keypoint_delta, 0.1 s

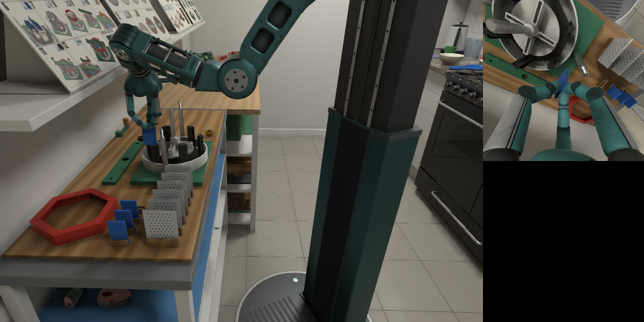R -265 329 844, -3 100 3, -4 3 -100, 1, tips 0 -13 153, 6 3 151, -6 3 151. Base. Camera 527, 0 47 88, 100 0 0

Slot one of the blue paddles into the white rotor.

R501499539503499507503500496t500518491i482490487m518490487 B500500500
